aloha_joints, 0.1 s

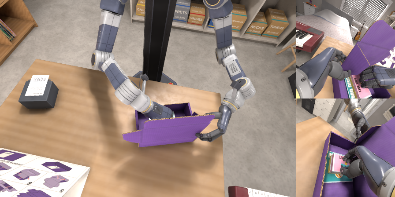R joints 20 40 -44 80 60 -77 -45, 519 -15 825, 5 13 -99, 28 95 14, 24, tips 15 28 124, 21 66 125, 4 67 125, -13 67 122, -27 70 109. L joints 49 33 -55 86 72 -51 25, 579 109 891, 8 -88 -47, -100 -9 -1, 32, tips 14 -24 124, 21 -71 125, 4 -71 125, -13 -70 121, -27 -73 110. Torso joints 516. Base. Camera 786 -120 1475, -50 6 -86, 3 100 5
[0.864, 0.582, -0.965, 1.506, 1.263, -0.887, 0.438, 0.34, 0.014, -0.024, 0.124, 0.021, -0.071, 0.125, 0.004, -0.071, 0.125, -0.013, -0.070, 0.121, -0.027, -0.073, 0.110, 0.352, 0.702, -0.765, 1.401, 1.051, -1.344, -0.793, 0.25, 0.015, 0.028, 0.124, 0.021, 0.066, 0.125, 0.004, 0.067, 0.125, -0.013, 0.067, 0.122, -0.027, 0.070, 0.109, 0.516, 0.000, 0.000, 0.000]

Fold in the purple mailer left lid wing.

[0.834, 0.583, -0.968, 1.506, 1.238, -0.865, 0.468, 0.19, 0.016, -0.037, 0.121, 0.021, -0.064, 0.124, 0.004, -0.068, 0.124, -0.013, -0.066, 0.121, -0.027, -0.068, 0.110, 0.355, 0.679, -0.768, 1.379, 1.051, -1.325, -0.825, 0.38, 0.014, 0.015, 0.126, 0.021, 0.066, 0.125, 0.004, 0.067, 0.125, -0.013, 0.067, 0.122, -0.027, 0.070, 0.109, 0.515, 0.000, 0.000, 0.000]
